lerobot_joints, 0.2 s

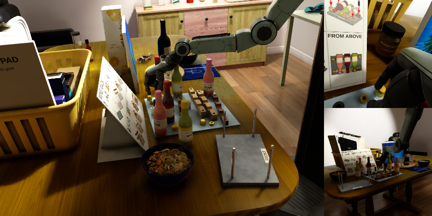R joints 40 28 57 -1 -44 29, 645 -425 63, 26 14 -95, 47 -88 0, 13, tips 19 33 149, 20 79 150, 8 52 89, -13 48 79. Torso joints 723. Base. Camera 1178 747 666, -39 -79 -47, -88 47 -6
{"j1.pos": 39.6, "j2.pos": 27.8, "j3.pos": 56.8, "j4.pos": -1.0, "j5.pos": -44.3, "j6.pos": 28.9, "grip.pos": 11, "thumb_x.pos": 19.3, "thumb_y.pos": 33.3, "thumb_z.pos": 148.9, "index_x.pos": 20.5, "index_y.pos": 78.7, "index_z.pos": 149.6, "middle_x.pos": 8.2, "middle_y.pos": 52.5, "middle_z.pos": 89.5, "ring_x.pos": -13.4, "ring_y.pos": 48.4, "ring_z.pos": 79.4, "t1.pos": 723.1, "forward.pos": 0.0, "left.pos": 0.0, "turn_left.pos": 0.0}

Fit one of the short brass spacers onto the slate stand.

{"j1.pos": 39.4, "j2.pos": 28.0, "j3.pos": 56.1, "j4.pos": -1.2, "j5.pos": -43.8, "j6.pos": 29.2, "grip.pos": 12, "thumb_x.pos": 19.0, "thumb_y.pos": 33.4, "thumb_z.pos": 148.3, "index_x.pos": 20.2, "index_y.pos": 79.1, "index_z.pos": 149.7, "middle_x.pos": 8.0, "middle_y.pos": 52.9, "middle_z.pos": 89.4, "ring_x.pos": -13.4, "ring_y.pos": 48.4, "ring_z.pos": 79.5, "t1.pos": 723.0, "forward.pos": 0.0, "left.pos": 0.0, "turn_left.pos": 0.0}
